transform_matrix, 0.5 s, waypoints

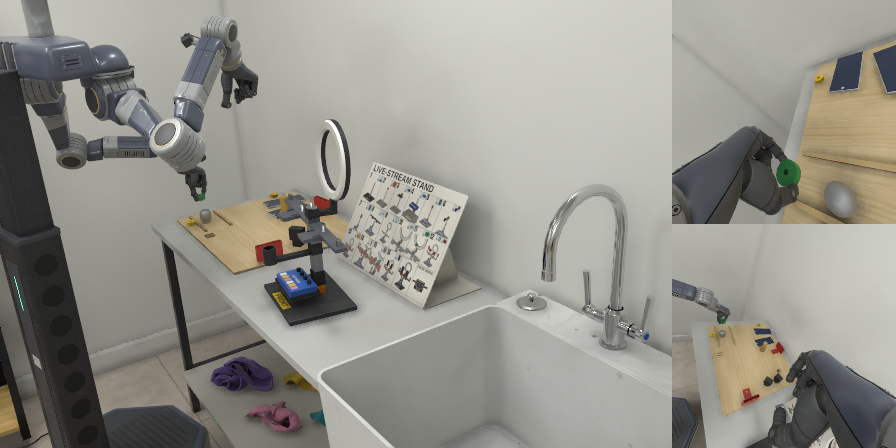R 347 -332 493, -7 16 -98, 91 42 0, 23, tips 16 20 107, 17 74 107, 6 43 74, -10 40 66, -22 39 59. L 555 225 90, 1 0 -100, -90 -43 -1, 18, tips 15 -24 124, 16 -69 125, 6 -45 62, -10 -42 57, -22 -42 52. Base. Camera -703 -1781 828, 64 68 -36, 70 -71 -8
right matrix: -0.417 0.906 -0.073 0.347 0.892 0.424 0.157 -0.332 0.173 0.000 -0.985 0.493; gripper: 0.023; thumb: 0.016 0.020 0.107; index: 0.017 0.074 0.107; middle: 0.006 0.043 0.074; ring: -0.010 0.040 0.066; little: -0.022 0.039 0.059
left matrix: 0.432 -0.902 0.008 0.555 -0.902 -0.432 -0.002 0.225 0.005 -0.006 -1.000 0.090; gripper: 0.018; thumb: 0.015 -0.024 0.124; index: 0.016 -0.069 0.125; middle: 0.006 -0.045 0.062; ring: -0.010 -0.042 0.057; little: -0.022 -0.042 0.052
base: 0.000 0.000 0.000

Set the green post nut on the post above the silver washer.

right matrix: -0.417 0.906 -0.073 0.347 0.892 0.424 0.156 -0.332 0.173 0.000 -0.985 0.492; thumb: 0.016 0.021 0.107; middle: 0.006 0.044 0.074; little: -0.021 0.039 0.059
left matrix: 0.432 -0.902 0.005 0.556 -0.902 -0.432 -0.001 0.226 0.003 -0.004 -1.000 0.111; gripper: 0.003; thumb: 0.016 -0.037 0.120; index: 0.017 -0.056 0.122; ring: -0.010 -0.044 0.056; little: -0.021 -0.042 0.052
